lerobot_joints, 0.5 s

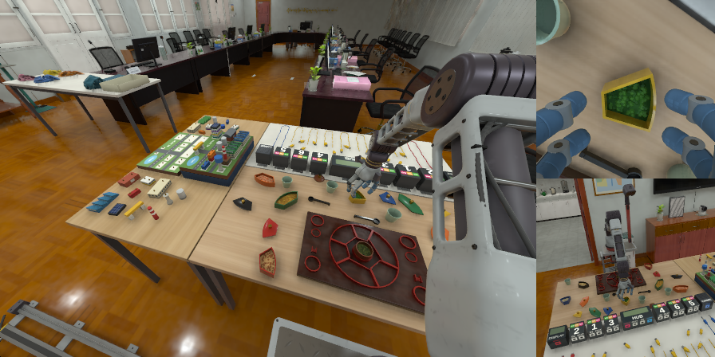R joints 4 56 80 0 44 54, 907 -41 68, -1 0 -100, 53 -85 0, 64, tips 19 -40 146, 18 41 146, -18 41 146, -18 -41 146. Torso joints 477. Base. Head 15 42. Camera 258 212 654, 71 19 -67, 26 -97 0
{"j1.pos": 3.6, "j2.pos": 55.7, "j3.pos": 80.5, "j4.pos": 0.0, "j5.pos": 44.2, "j6.pos": 54.5, "grip.pos": 51, "thumb_x.pos": 18.7, "thumb_y.pos": -39.8, "thumb_z.pos": 146.1, "index_x.pos": 18.4, "index_y.pos": 40.7, "index_z.pos": 146.2, "middle_x.pos": -18.4, "middle_y.pos": 40.5, "middle_z.pos": 146.2, "ring_x.pos": -18.4, "ring_y.pos": -40.6, "ring_z.pos": 146.2, "t1.pos": 477.0, "forward.pos": 0.0, "left.pos": 0.0, "turn_left.pos": 0.0, "pan.pos": 15.1, "tilt.pos": 42.4}

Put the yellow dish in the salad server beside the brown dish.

{"j1.pos": 3.7, "j2.pos": 57.3, "j3.pos": 79.9, "j4.pos": 0.2, "j5.pos": 43.0, "j6.pos": 55.4, "grip.pos": 52, "thumb_x.pos": 18.7, "thumb_y.pos": -39.9, "thumb_z.pos": 146.1, "index_x.pos": 18.4, "index_y.pos": 41.0, "index_z.pos": 146.2, "middle_x.pos": -18.4, "middle_y.pos": 40.8, "middle_z.pos": 146.2, "ring_x.pos": -18.4, "ring_y.pos": -40.9, "ring_z.pos": 146.2, "t1.pos": 477.0, "forward.pos": 0.0, "left.pos": 0.2, "turn_left.pos": 0.0, "pan.pos": 15.2, "tilt.pos": 42.3}
